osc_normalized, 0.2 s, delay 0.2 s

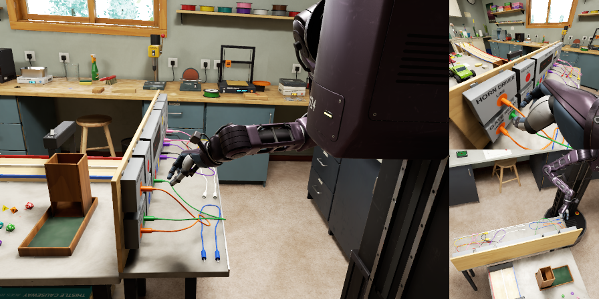R 347 -314 226, 62 16 -77, 25 -97 0, 11, tips 13 22 104, 13 56 106, 6 36 62, -8 34 55, -18 33 50. Base. Camera 299 431 611, -10 -92 -38, -99 8 6

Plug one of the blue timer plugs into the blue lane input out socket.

[0.002, 0.002, 0.000, 0.000, 0.000, 0.000, 0.73, 0.000, 0.000, 0.000, 0.000, 0.000, 0.000, 0.000, 0.000, 0.000, 0.000, 0.000, 0.000, 0.000, 0.000, 0.000, -0.022, -0.113, 0.000]
